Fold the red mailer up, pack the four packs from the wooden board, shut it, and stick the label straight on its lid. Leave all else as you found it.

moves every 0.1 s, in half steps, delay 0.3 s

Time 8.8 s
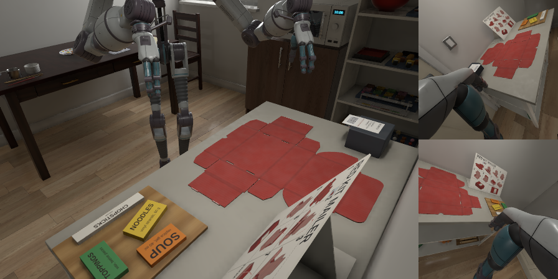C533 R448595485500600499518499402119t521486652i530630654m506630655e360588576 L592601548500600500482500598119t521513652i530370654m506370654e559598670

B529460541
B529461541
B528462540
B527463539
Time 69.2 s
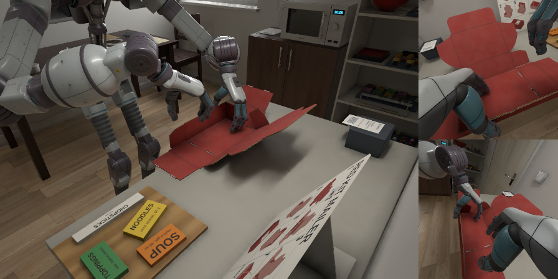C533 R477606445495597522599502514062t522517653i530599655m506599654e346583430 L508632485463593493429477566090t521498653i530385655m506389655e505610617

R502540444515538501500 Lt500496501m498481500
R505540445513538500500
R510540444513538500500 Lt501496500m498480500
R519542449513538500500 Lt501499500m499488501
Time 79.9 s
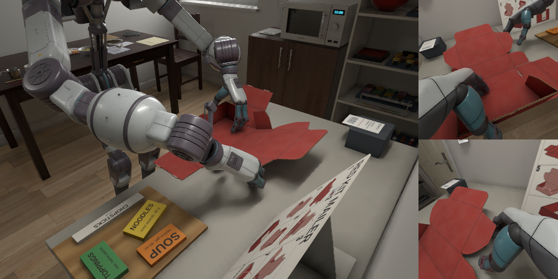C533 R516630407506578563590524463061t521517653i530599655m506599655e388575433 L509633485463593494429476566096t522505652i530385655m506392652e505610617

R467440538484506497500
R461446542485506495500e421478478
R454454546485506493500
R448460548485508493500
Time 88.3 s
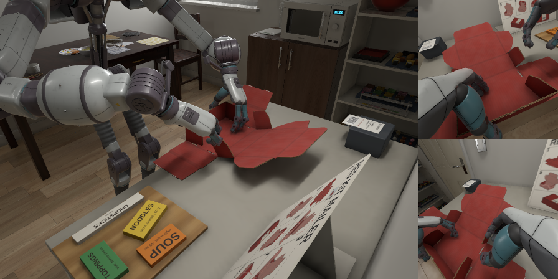C533 R490613432506574567591524466038t522529653i529587655m506588655e350576426 L509633485463593494429476566096t522505652i530385655m506392652e505610617

R527506496525524483500
R523512499522532484500t500499500
R523512499522532484500e467538523
R524514497523532482500e469538526
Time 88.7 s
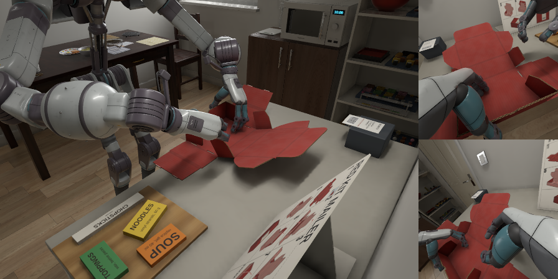C533 R495610431515558580594518469033t522531653i529584655m506585654e354582429 L509633485463593494429476566096t522505652i530385655m506392652e505610617

R525514500525532483500
R525514500525534483500
R525514502522534484500
R525514502522532484500
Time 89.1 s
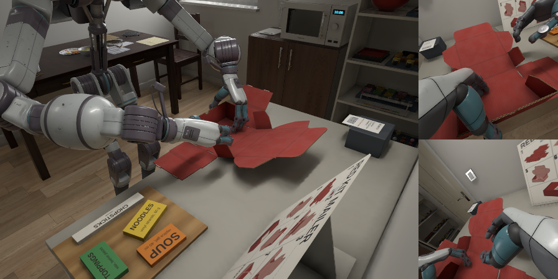C533 R501610431539542582587513452034t522530653i529585655m506585655e348590434 L509633485463593494429476566096t522505652i530385655m506392652e505610617

R526516504523532482500
R525522506525532483500
R523526507523532482500
R518536510522530484500
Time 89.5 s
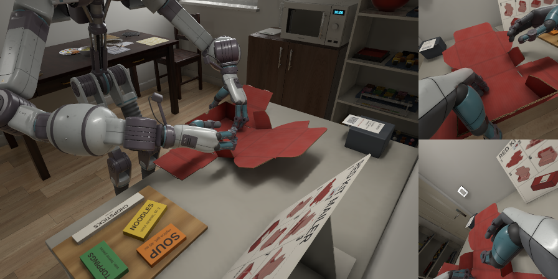C533 R507612432563521574574513434035t522530653i529585655m506585655e344601443 L509633485463593494429476566096t522505652i530385655m506392652e505610617

R517542514519526487500
R512532508511516491500
hold
R503506499
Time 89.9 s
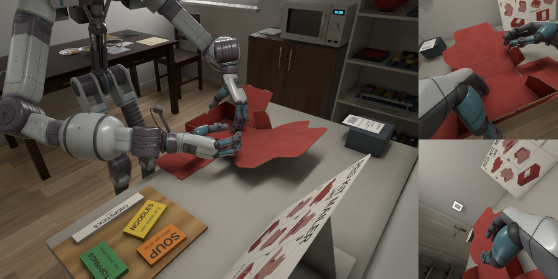C533 R511617433579502562561516422035t522530653i529585655m506585655e343611453 L509633485463593494429476566096t522505652i530385655m506392652e505610617

hold
hold
hold
R489508509498500499500
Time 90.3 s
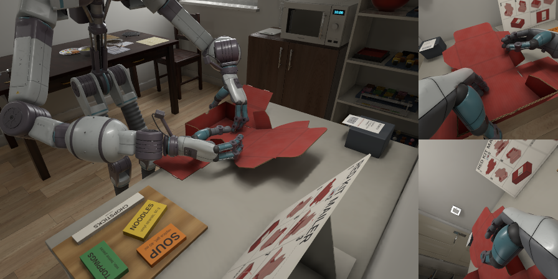C533 R512618434580500559559516421035t522530653i529585655m506585655e343614456 L509633485463593494429476566096t522505652i530385655m506392652e505610617

R477512520493500496500
R470510526485500487500
R474500527477498480500
R475498525476498477500
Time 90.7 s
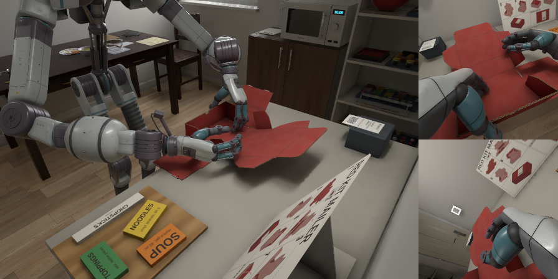C533 R510619435580500560559515421035t522530653i529585655m506585655e343614456 L509633485463593494429476566096t522505652i530385655m506392652e505610617

R474498521476496477500
R470500522484494484500
R467496523492490491500
R467498525497488497500e472502508
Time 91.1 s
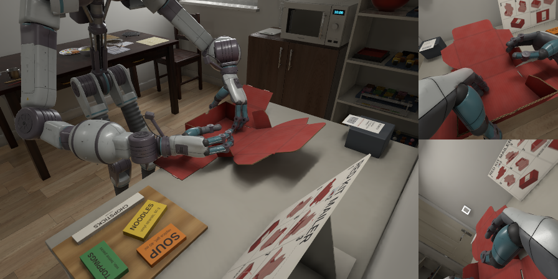C533 R504619441580499560560495420035t522530653i529585655m506585655e341627473 L509633485463593493429476566096t522505652i530385655m506392652e505610617

R467502525501486498500e470498501
R467508525501486498500
R467514525500488500500
R472518522501490498500m500498499
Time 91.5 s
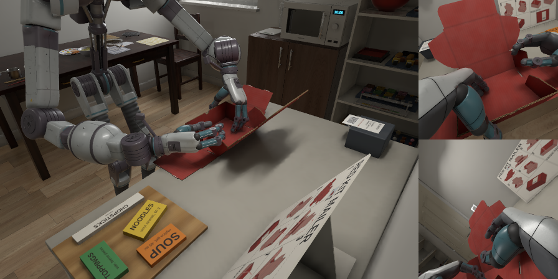C533 R497618446576500565565486425035t522530653i529585655m506586655e339631482 L509633485463593494429476566096t522505652i530385655m506392652e505610617

R480522517499492497500
R489526509499496497500
R497524503
R502520501
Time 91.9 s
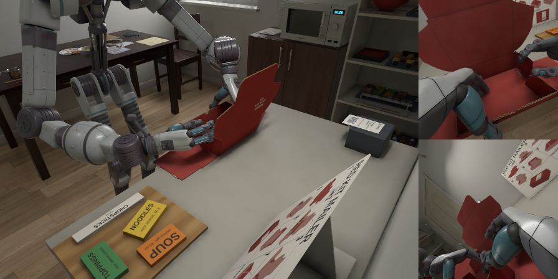C533 R489619451571499571570483430035t522530653i529585655m506586654e334632484 L509633485463593494429476566096t522504652i530385655m506392652e505610617

hold
hold
R506518496t499499501m498501501 L476490522e505496516
R506520496t498499501m497501501 L457456543t499493501i500502500e510488526
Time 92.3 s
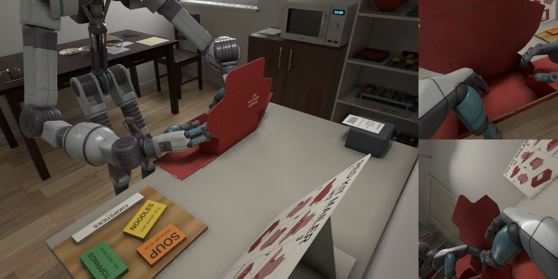C533 R488621453570499571570480431033t522531653i529585655m508584654e334633488 L509633485463593494429476566096t522504652i530385655m506391652e505610617

R505520497m497502501 L460422546503504505500t500483501i500510500m500505500
L479400533499512502500t501471500i499518500m500510499
Rt496500499m496502500 L495400522499524497500t500501500i500498500m500501500
Rm496502500 L511406516498534493500t499507500i500495500m500500501
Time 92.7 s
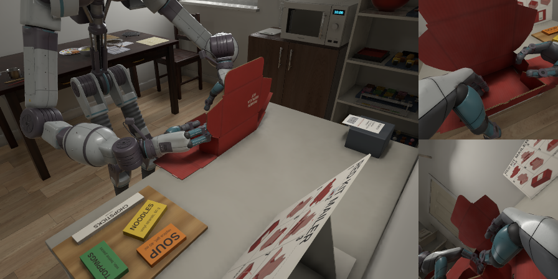C533 R488621452570499571570480431034t523530654i529585655m508584654e334634488 L503627491461592495429474566091t522499653i530386655m506389654e506609620

Rm496502500 L535430528496538492500t499509499i500496499m500502501
Rt496500500 L555456545496540492500t500497499i500506499m500508500
Rm496503501 L568480556496540492500t500491500i500510500m500511500
L571490559494540492500t500490500i500511500m500511500
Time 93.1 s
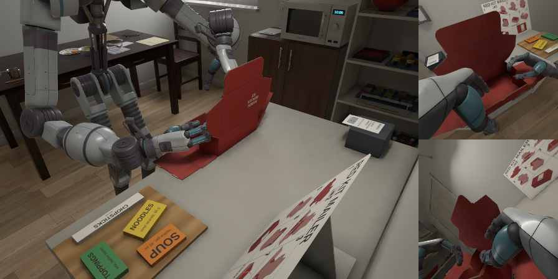C533 R488621452570499571570479431034t523531653i529585655m507584654e334634488 L503607496465594499441479578080t521492654i530390655m506393654e512601621

Rt496500500 L571496559494540492500t500489500i500511500m500511500
Rm496502500 L571496559495538490500t500491500i500511500m500511500
L571496559495538490500t500491500i500511500m500511500
Rt496500499 L570498556494538492500t500491500i500511500m500505500
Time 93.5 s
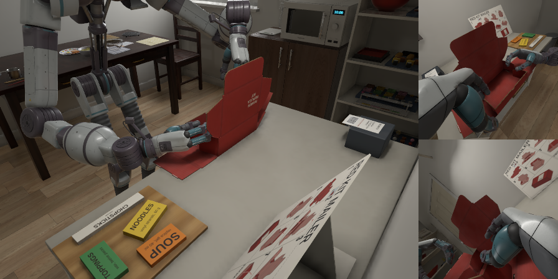C533 R488620453570500571570479431034t522531653i529585655m506585655e334633488 L516603508472596505464485592059t521483654i530402655m506406655e518592632

L566502549489536494500t500490500i500505500m500504500
L560506536484532497500t500496500i500505500
Rt496499500m496503501 L553510524477530501500t500496500
L551514517474528502500t501490497i500509498m500504498
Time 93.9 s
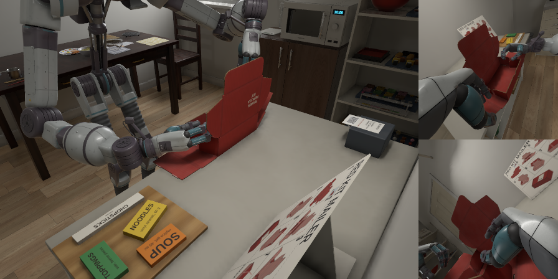C533 R488620453570500571570479431034t522531653i529585655m506585654e334633488 L531601521481598506493493599034t522470654i530416655m506417655e519583648

L550516514472528503500t500499500i500501500m500501500
Rt496499500 L548516514472528503500t499500500
Rm497502500 L548518514472528503500t499503501m500498501
L549520512472528503500
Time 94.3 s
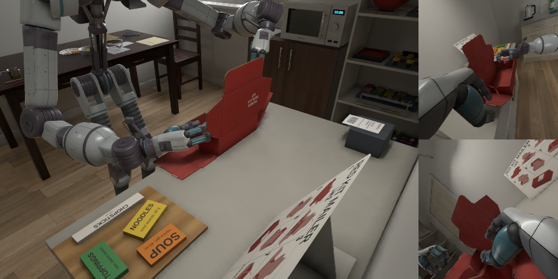C533 R488620453570500571570479431034t522531653i529585655m505586655e334633488 L540602525481598494511509599022t522463652i530422654m506420654e517584653

L546528507472528503500
Rt495499500 L540534500472528503500
L533538494472528503500
L529542488473528504500
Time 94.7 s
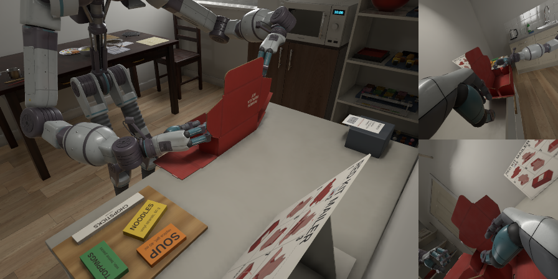C533 R488620453570500571570479431034t521531653i529585655m505585654e334633488 L550606528475594475532532589027t521465653i530419655m506418655e513590651

L526546483473528504500
L521548480474526502500
L507550465479522501500
L495552452485516501500
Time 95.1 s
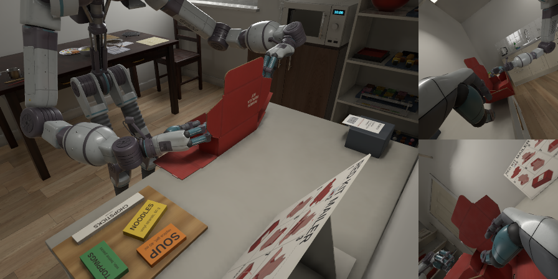C533 R488620453570500571570479431034t521531653i529585655m505585654e334633488 L555612527467587463545548575027t521465653i530419655m506418655e512596643

Rm498502501 L492536460
hold
hold
Rt495499499m497502500
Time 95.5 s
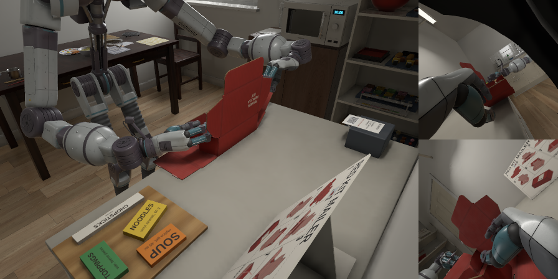C533 R488620453570500571570479431034t521531653i529585655m505585654e334633488 L555621520460580456554560560027t521465653i530419655m506418655e512601629

hold
L504504495
L500502494497504501500
L492498487489508503500
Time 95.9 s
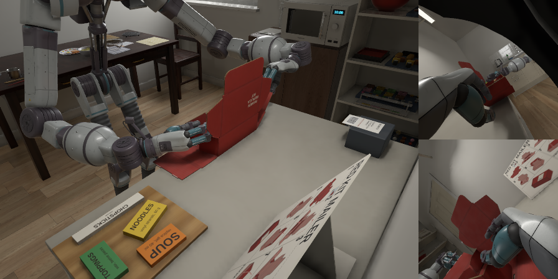C533 R488620453570500571570480431034t522531653i529585655m506586655e334633488 L555621519461581456554559560027t521465653i530419655m506418655e511601627

L482494477482510505500t500503500i500497500m500498500
L473490468482506509500
L469484460485502514500t500502500
L466482455487500515500t500503500i500497500m500497500
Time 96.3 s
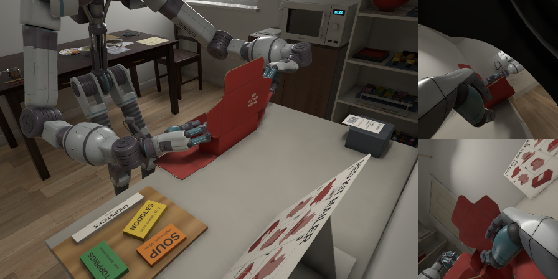C533 R488620453570500571570480431034t522531653i529585655m506585654e334633488 L553620518458578453556562555027t521465653i530419655m506418655e511602626

L464484455490500511500t500502500i500498500
L463484452491500510500t500504500i500497500m500496500
L461486452493498508500t500502500i500499500m500498500e484518484
L460490449t500504500i500496500m500495500e486514485
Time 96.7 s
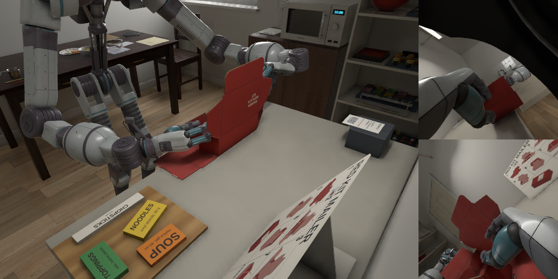C533 R488620453570500571570480431034t522531653i529585655m506586654e334633488 L545616509451568446550573546034t521469653i530415655m506415654e507608620

Rt495498501 L460496449t500502500i500498500m500497500e488514486
L459504447t500504500i500496500m500494500
L462514450503500499500t500502500i500499500m500496500
Rm497501500 L469518458509500492500t500504500i500496500m500494500
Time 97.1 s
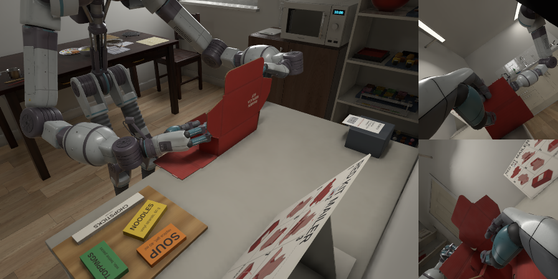C533 R488620453570500571570480431034t522531653i529585655m506586654e334633488 L537613500449565444548576544040t521472653i530412655m506412654e504610617

L478520470514500488500t500502500i500497500m500499500
Rt495499499 L485522476517498487500t500505500i500492500m500496500
L488524479520498483500i500492500
L488528479524500478500i500492500
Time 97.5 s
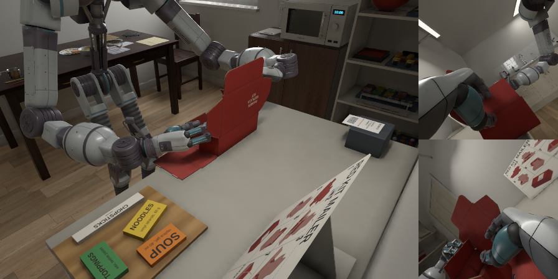C533 R488620453570500571570480431035t521530654i529585655m506585654e334634488 L530615492451569446550572547047t521475653i530410654m506406654e502613613

L487528481527500475500t501500500i500498500m500500501
L489524484529500476500i500502500m500500501
L494518487530500474500t500498500m500502500
L497516489530500474500t500498500i500501500m500501500
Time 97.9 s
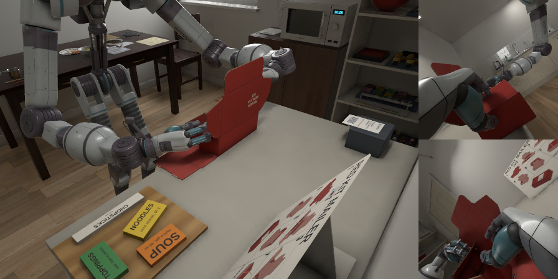C533 R488620453570500571570480431034t522531653i529585655m506585654e334634488 L527620489461582457559557557056t521479653i530402654m506404654e505610613

L499514489530500474500t500494500i500502500m500502500
Rm497501501 L499516491527500475500i500502500
L501516492527500475500e526468485
Rt494499500 L500518494529502476500e525468481
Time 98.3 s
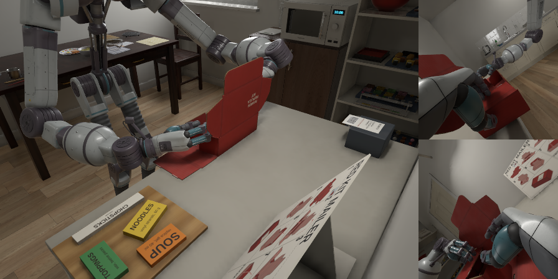C533 R488620453570499571570480431034t522531653i529585655m506585654e334633488 L526623487478594475567533567052t521477653i530404654m506405654e510604612

L502518494526502479500e522472478
L503520497518500485500
Rt494499499m497502500 L504518499512500489500
L506516500508502494500
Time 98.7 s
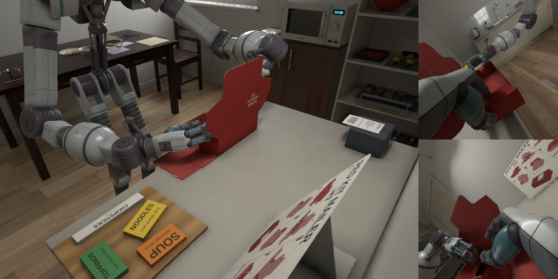C533 R488620453570499571570480431034t522530653i529585655m506585655e334633488 L526626487495600494571508570046t522473653i530406654m506406654e516598609

L506518500506502496500
L506520500505502497500
Rt493499500 L506518500t500496499i500503500m500503500
L506518500502502501500
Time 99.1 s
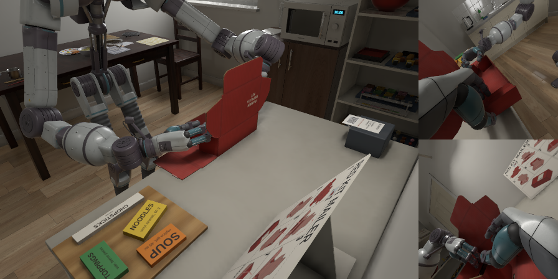C533 R488620453570500571570480431034t522531653i529585655m506585655e334633488 L526629488502600502572497570046t522473653i530406654m506406654e517596606

Rm497503501 L508520501500504500500i500503500m500503500
L508520501499504502500t500498500i500503500m500502500
Rm497503500 L508516501t500498500m500502500
L506508500i500503500m500502500
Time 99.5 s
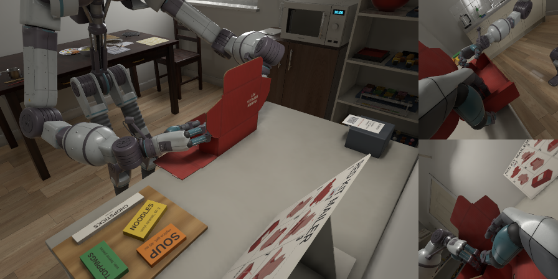C533 R488620453570500571570480431034t522530653i529585655m506585655e334633488 L527632489503600503573496568041t522469652i530408654m506409654e517596606

Rt493500499 L506502500500500500500t500498500i500503500m500502500
L508498501t500498500m500502500
L508498501t500498500i500503500m500502500
L509498499t500498500i500504500m500503500
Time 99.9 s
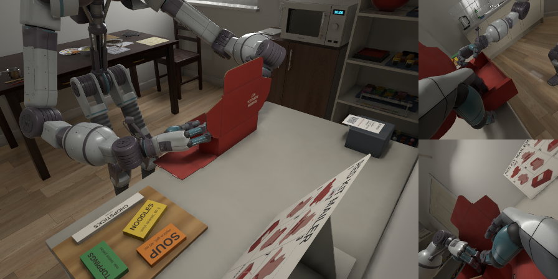C533 R488620453570500571570480431035t522530653i529585655m506585654e334633488 L527633489502600503573497568037t522468652i530409655m506411654e517596606

L507500498t500498500
L507500498t500498500i500504499m500503499
Lt500497500i500505499m500503499
Rm497502501 Lt500496499i500505499m500504499
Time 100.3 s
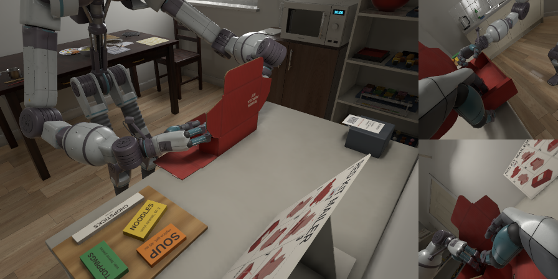C533 R488620453570500571570480431034t522531653i529585655m506586654e334633488 L528632490502600503573497568034t522465652i530411655m506412655e517596607

Lt500496499i500505499
Lt500496499i500506499m500503500
Lt500496499i500506499m500503500
Lt500496499i500506499m500503499
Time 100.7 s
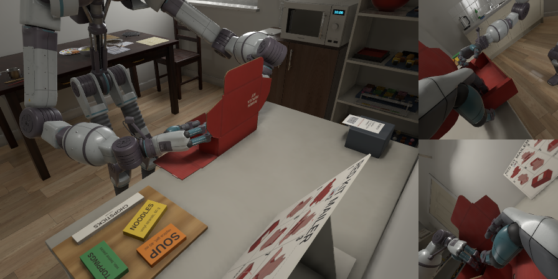C533 R488620453570500571570480431034t522531653i529585655m506586655e334633488 L528632490502600503573497568027t522462652i530413654m506415654e517596607

Rm497501500 Lt500495499i500506499m500503499
L503502499t500495499i500506499m500503499
L503496499t500495499i500506499m500503500
Lt500494499i500507499m500503500
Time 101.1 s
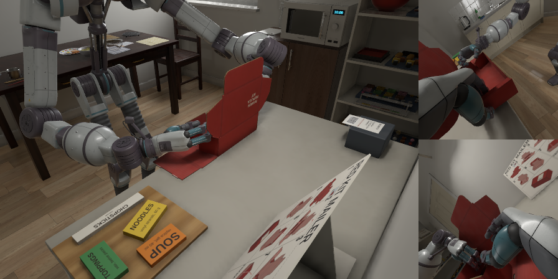C533 R488620453570500571570480431035t522531653i529585655m506586655e334633488 L528632490502600503573497568020t522457651i530417654m506418653e517596607

Rt492500500 Lt501493498i500507498m500504499
Lt501492498i500508498m500504499
Lt501491497i500508498m500504499
Lt501490497
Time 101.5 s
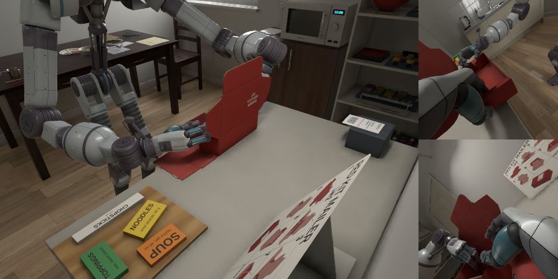C533 R488620453570500571570480431034t522530653i529585655m506585655e334633488 L528631490502600503573497568013t522454651i530421654m506421653e518595607

Lt502489497i500506499m500503500
L502502494t502488497i500506499
Lt502487496i499507498m500503500
Lt502486495i499509497m500504499
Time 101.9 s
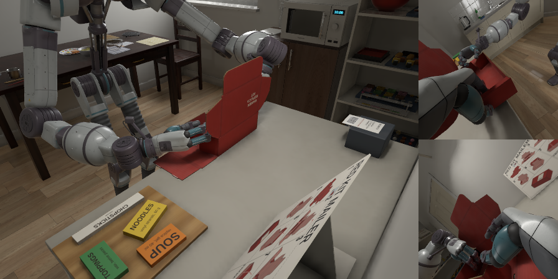C533 R488620453570500571570480431035t521530654i529585655m506585655e334633488 L529631490502600503573497568006t522452650i530425653m506426652e518595607

Rt493501499 L502500494t502484495i499510497m500505499
L502496494t502483494i500511497
Rt493501498 L502496494t502482493i500511496m500505498
Rm498501500 Lt503480492i500513495m501506497
Lt503479492i500514495m501507497
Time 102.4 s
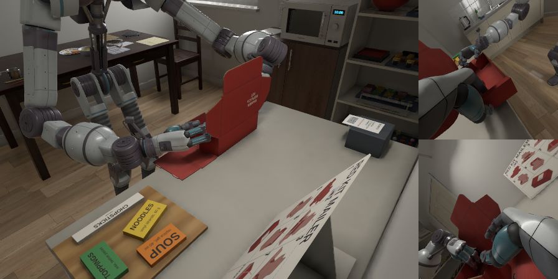C533 R488620453570500571570480431035t521530654i529585655m506586655e334633488 L529631490502600503573497568004t522451651i529426653m506427653e518595607

Rt492500499 Lt503478491
hold
Rt492500500 Lt503477490i499515494m500508497
hold
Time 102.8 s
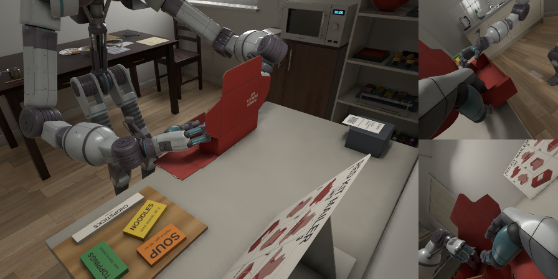C533 R488620453570500571570480431034t522531653i529585655m506585654e334633488 L529630490502600503573497568004t522451651i530426653m506428653e518595607

Lt503475489i499516494
hold
Lt503474488i500517494m500509496
L501506496t504473488
L501512496
Rt492500500 L501518496
Rm497501501 L500518494
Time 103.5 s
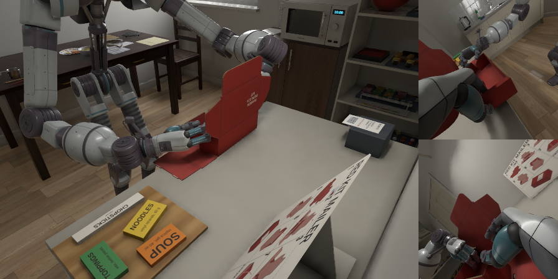C533 R488620453570500571570480431034t522531653i529585655m506585654e334633488 L529630490502600503573497568003t522451651i530426654m506428653e518595607

Rt492499499 L500518494
L499522496
hold
hold
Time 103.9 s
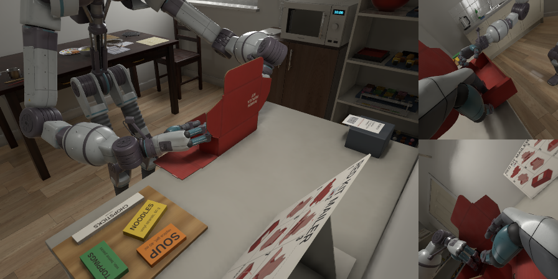C533 R488620453570500571570480431034t521531654i529585655m506585654e334633488 L529631490502600502573497568003t522451651i530427654m505428653e517595607

Lt503473488i499518493
Rm498501500 L500522494
Rm498500500
Rt492497500m498500499
R506522496t494498500i500499500m498499499
